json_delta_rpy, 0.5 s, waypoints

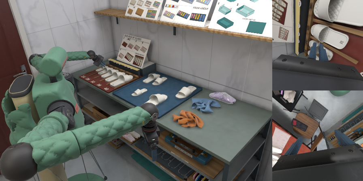R 490 -553 275, 0 0 -100, 0 100 0, 110. L 418 917 131, 56 32 -76, -66 -37 -65, 10. Base. Camera 297 -1325 1043, 17 86 -49, 97 -23 -8

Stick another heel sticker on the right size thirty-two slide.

{"right": {"position": {"x": 0.9, "y": 0.8, "z": -0.5}, "rotation": {"roll": 0.0, "pitch": -0.1, "yaw": 0.0}}, "left": {"position": {"x": 11.3, "y": -13.0, "z": -74.0}, "rotation": {"roll": -1.1, "pitch": 2.0, "yaw": 0.1}}, "base": {"forward": -0.1, "left": 0.0, "turn_left": 0.0}}
